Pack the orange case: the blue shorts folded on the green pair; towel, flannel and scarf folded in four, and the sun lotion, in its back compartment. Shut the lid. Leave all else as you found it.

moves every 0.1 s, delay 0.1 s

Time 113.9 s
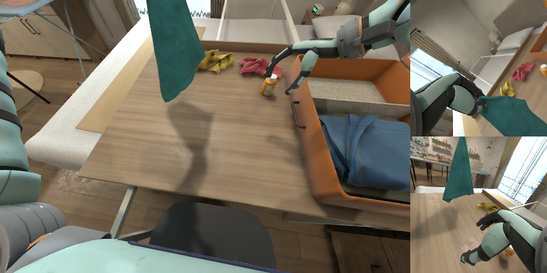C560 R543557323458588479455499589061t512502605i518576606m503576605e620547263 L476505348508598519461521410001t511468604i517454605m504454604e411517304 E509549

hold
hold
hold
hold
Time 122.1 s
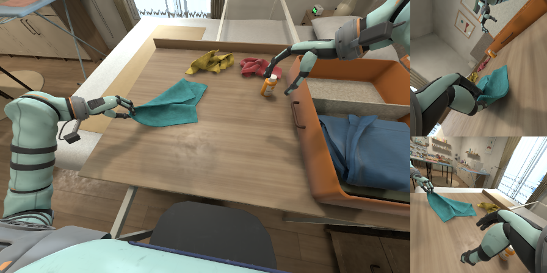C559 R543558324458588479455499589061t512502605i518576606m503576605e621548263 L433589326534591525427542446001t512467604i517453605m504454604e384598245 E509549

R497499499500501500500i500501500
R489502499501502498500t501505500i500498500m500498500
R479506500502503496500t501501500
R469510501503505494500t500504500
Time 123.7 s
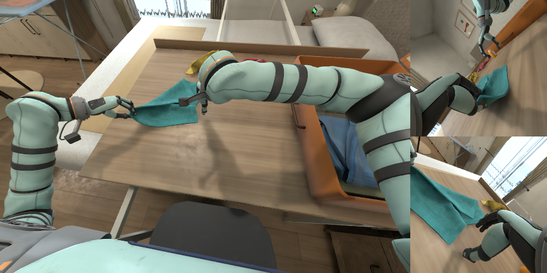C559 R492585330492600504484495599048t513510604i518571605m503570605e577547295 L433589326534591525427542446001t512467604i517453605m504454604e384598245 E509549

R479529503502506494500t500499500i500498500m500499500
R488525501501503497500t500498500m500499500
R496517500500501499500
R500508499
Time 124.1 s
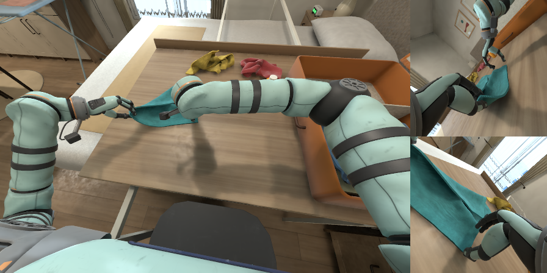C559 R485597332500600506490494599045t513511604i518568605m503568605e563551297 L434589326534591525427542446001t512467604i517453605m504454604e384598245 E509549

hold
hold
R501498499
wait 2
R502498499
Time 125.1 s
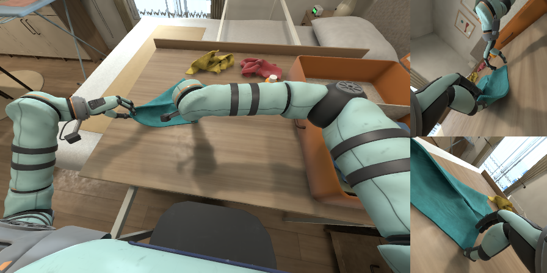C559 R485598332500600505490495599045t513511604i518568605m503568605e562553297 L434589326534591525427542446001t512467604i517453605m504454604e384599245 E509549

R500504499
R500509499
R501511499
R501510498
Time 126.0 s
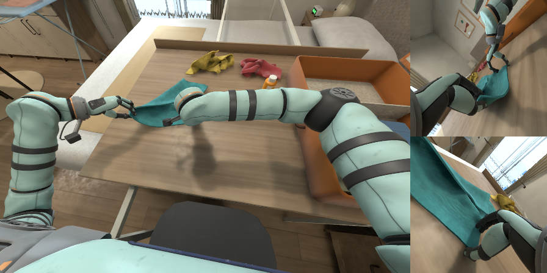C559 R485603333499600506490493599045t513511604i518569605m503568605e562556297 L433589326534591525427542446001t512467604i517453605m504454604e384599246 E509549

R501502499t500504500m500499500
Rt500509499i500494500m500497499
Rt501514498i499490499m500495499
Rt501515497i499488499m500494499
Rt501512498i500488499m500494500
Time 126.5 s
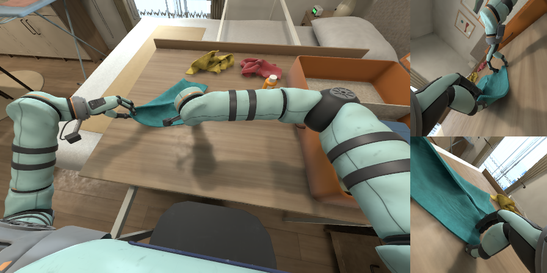C559 R485603333499600507490493599030t513522603i518565605m503564604e562556297 L434589326534591525427542446001t512467604i517453605m504454604e384599246 E509549

R501502499t500508499i500489499m500494500
Rt500506499i500490499m500494500
Rt500505499i500491499m500495500
Rt500505499i500493499m500496500
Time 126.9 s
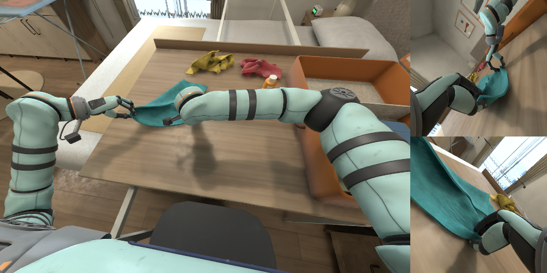C559 R485603333499600506490494599012t514532602i517556604m503557604e562556297 L433589326534591525427542446001t512467604i517453605m504454604e384599246 E509549

R500502499i500493499m500496500
Rt500505498i500492498m500496499
Rt500506498i500492498m500496499
R501502499t501507498
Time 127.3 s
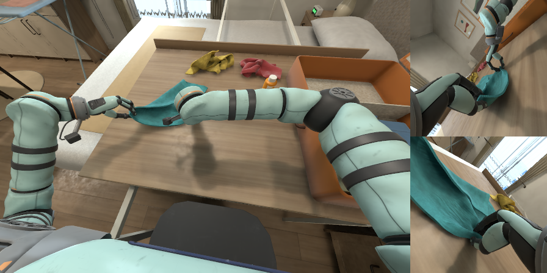C559 R485603333499600506490494599006t513533601i518552604m503552604e562556297 L433589326534591525427542446001t512467604i517453605m504454604e384599246 E509549

Rm500498500
Rt501507498i500493498m500498500
R500502500
Rt501508497i499492498m500498499
hold
R501502500m500498500
hold
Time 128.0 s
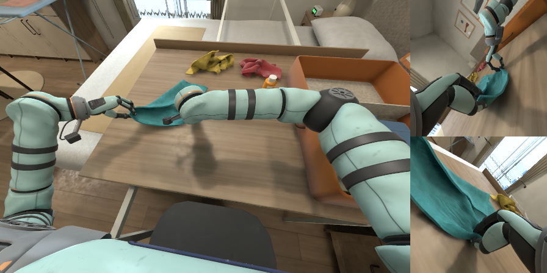C559 R484603334499600506490494599004t513533602i517551604m503550603e562556297 L433589326534591525427542446001t512467604i517453605m504454604e384599246 E509549

R501502500i500493498
Rt502509497m500498500
Rt502510497i500493498
Ri500492498
hold
Rt502511496m500498499
R501500499i500492497 L501498500
R503493499 L502493504499498500500
R505482500500501501500 L504486509498496501500
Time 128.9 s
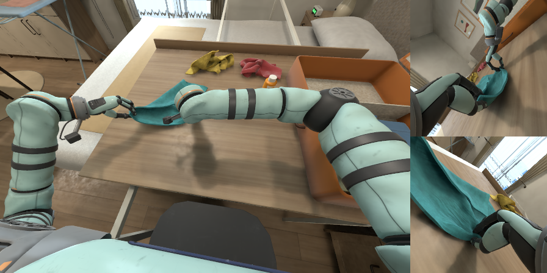C559 R485603334499600506490494599003t512533603i518549604m503548604e562556297 L434589326534591525427542446001t512467604i517453605m504454604e384599246 E509549

R508469501i499493498 L507479513496495502500
R510461501501501502500 L510473516495493503500
R512459500501502502500 L511469516495492503500e490469534
R514458500500502502500t502511496m501497499 L512468515495492503500e492467534
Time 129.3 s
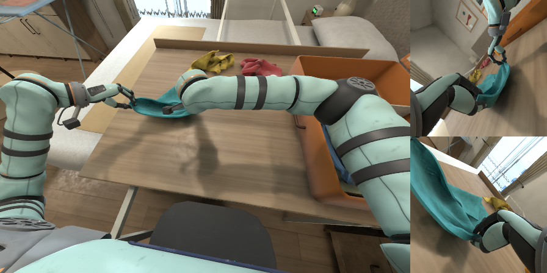C559 R488589334497600507492493599002t512534602i517548604m503548604e567547297 L437579332528593522431535436001t512467604i517453605m504454604e379586259 E509549

R515459501500502502500 L513467514494492501500e494465532
R517460502i500493497 L514466514494492499500e497464530
R519461502500502501500 L517465512495492499500e500463529
R520462502500502502500 L519464511495492499500e504463529
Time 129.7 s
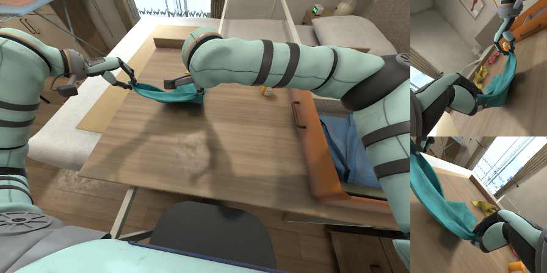C560 R495571335495600507495493600001t512534603i518548604m504548604e573536296 L442565339525596516439528426001t512467604i517453605m504454604e377569272 E509549

R521463501500502502500 L520463509495491498500e507463527
R521464501500502502500 L520462508495491498500e509464525
R521463501500502502500 L519462506496492498500e511466524
R520462501500502502500 L518462504496492498500e514468523
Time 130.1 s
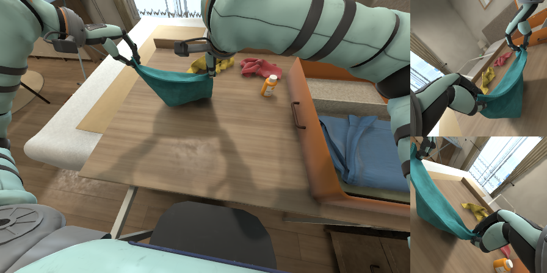C559 R503556337492599507498493600001t512534603i518548604m504548604e580528293 L450550344525596511450522416001t511467604i517453605m504454604e380552283 E509549

R519461501500503502500 L518462503496491498500e515470521
R519461500500503502500 L518461502496491498500e518469520
R519461499500503502500 L517462500496491497500e520471519
R518462498500503502500 L517463499496491497500
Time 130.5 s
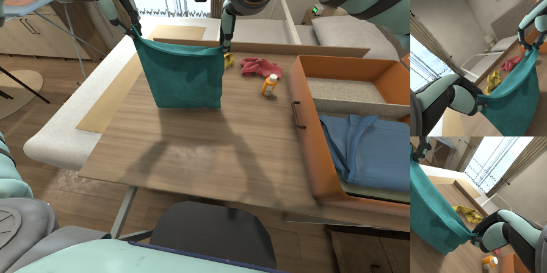C560 R511539337489599507502493600001t512534603i518548604m504548604e585519288 L458534345526596507463517409001t511467604i517453605m504454604e387538291 E509549

R514470499500502502500 L514470499497493498500
R510479499500502501500 L509478499498496499500
R505489499 L505489498500498499500
L502496498
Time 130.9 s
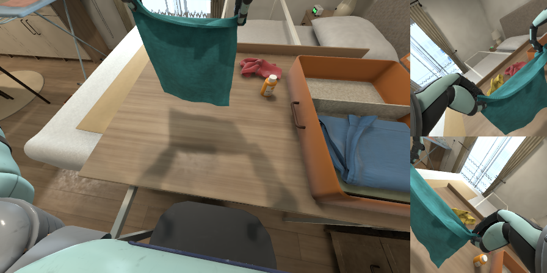C559 R516528337487599507506493600001t512534603i518548604m504548604e586514286 L462523345528596505472513405001t511467604i517454605m504454604e392531295 E509549

R500498499501500500500
hold
hold
hold
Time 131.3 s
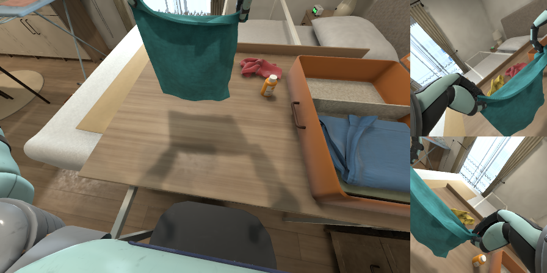C559 R517528338487599508506493600001t512534603i518548604m504548604e586514286 L463523345529596506472514405001t511467604i517454605m504454604e392531295 E509549

hold
R500499498
L501498499
hold
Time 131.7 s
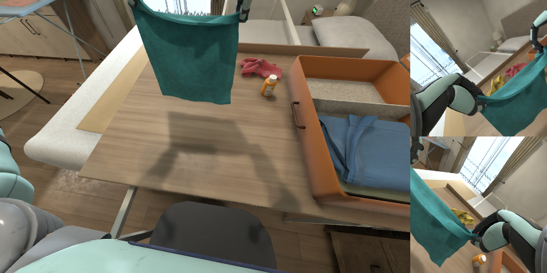C559 R516528337487599508506493600001t512534603i518548604m504548604e586514286 L463523345529596506472514405001t511467604i517454605m504454604e392531295 E509549

R501499498
R501499498500500501500
hold
hold
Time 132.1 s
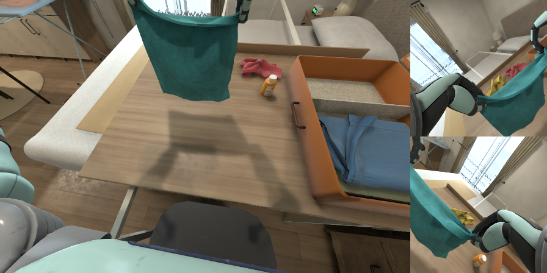C559 R516528337487599508506493600001t512534603i518548604m504548604e586515286 L463523345529596506472514405001t511467604i517454605m504454604e392531295 E509549

hold
hold
hold
hold
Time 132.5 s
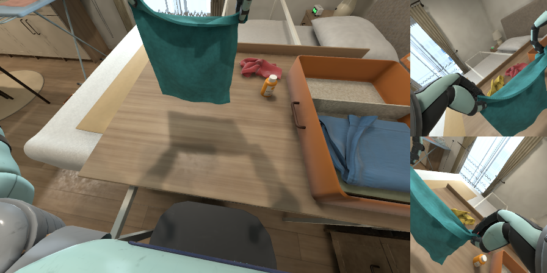C559 R516528337486599508506493600001t512534603i518548604m504548604e586515286 L463523345529596506472514405001t511467604i517454605m504454604e392531295 E509549

hold
hold
hold
hold
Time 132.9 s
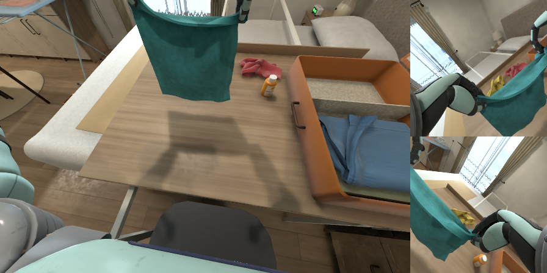C559 R516528337486599508506493600001t512534603i518548604m504548604e586515286 L463523345529596506472514405001t511467604i517454605m504454604e392531295 E509549

hold
hold
hold
hold
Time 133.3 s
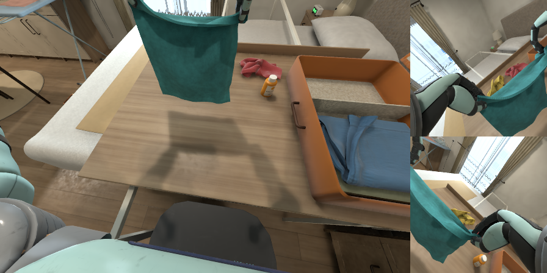C559 R516528337486599508506493600001t512534603i518548604m504548604e586515286 L463523345529596506472514405001t511467604i517454605m504454604e392531295 E509549

hold
hold
hold
hold
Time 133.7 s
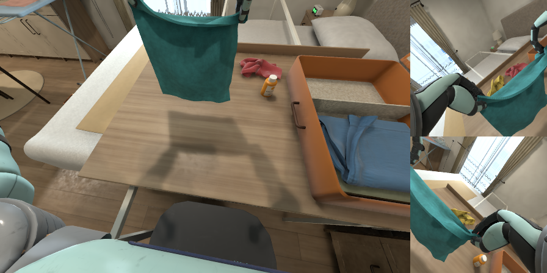C559 R516528337486599508506493600001t512534603i518548604m504548604e586515286 L463523345529596506472514405001t511467604i517454605m504454604e392531295 E509549

hold
hold
hold
hold
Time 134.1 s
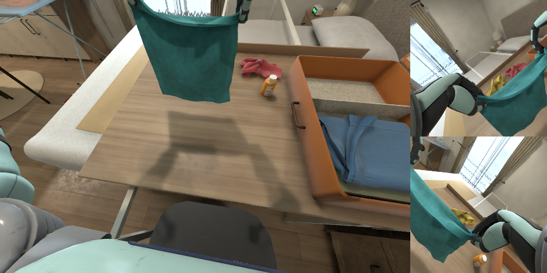C559 R516528337486599508506493600001t512534603i518548604m504548604e586515286 L463523345529596506472514405001t511467604i517454605m504454604e392531295 E509549

hold
hold
hold
hold
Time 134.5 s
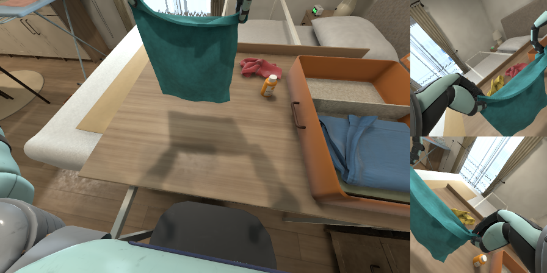C559 R516528337486599508506493600001t512534603i518548604m504548604e586515286 L463523345529596506472514405001t511467604i517454605m504454604e392531295 E509549

hold
R505499492 L505499492499500500500
R510501485 L510501485
R515503479501500500500 L515503479
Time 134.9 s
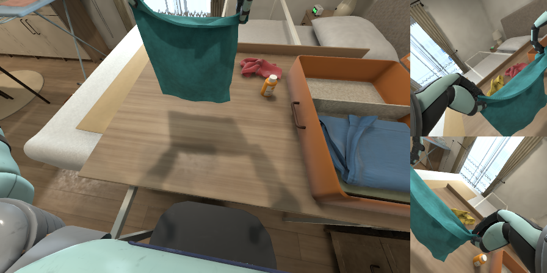C560 R518529335486599508506493600001t512534603i518548604m504548604e589514284 L464523343529596505472513405001t511467604i517454605m504454604e392530294 E509549

R519507475 L518507475499500501500
R519513476501500500500 L518513477498500501500
R516519481502500500500 L515518482498500501500
R510525492500500500500 L509524493497500501500
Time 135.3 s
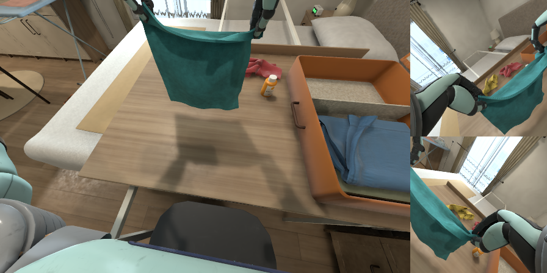C559 R524532327486599510506491599001t512534603i518548604m504548604e597515280 L470527335528596504472512405001t511467604i517454605m504454604e392529294 E509549

R504528503497500500500e505522505 L504528503496500501500e503517506
R502527514496500499500e499525510 L502527513496500501500
R503523521496500499500 L503523520496500501500
R504519523497500500500 L504519524497500500500
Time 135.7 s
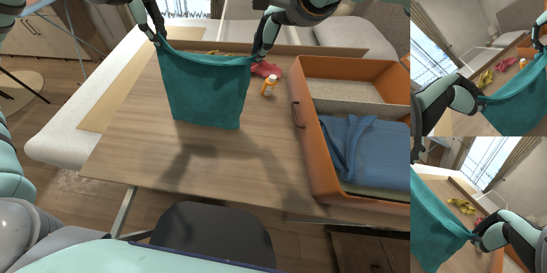C560 R527546329487599507506494600001t512534603i518548604m504548604e600526282 L473540337526597498472506404001t511468604i517454605m504454604e393536297 E509549

R505517524498500501500 L504518524498500500500
R504518524498500500500 L504518524499500501500
R504519524499500500500 L504519524499500501500
R504520524499500500500 L504519524499500501500
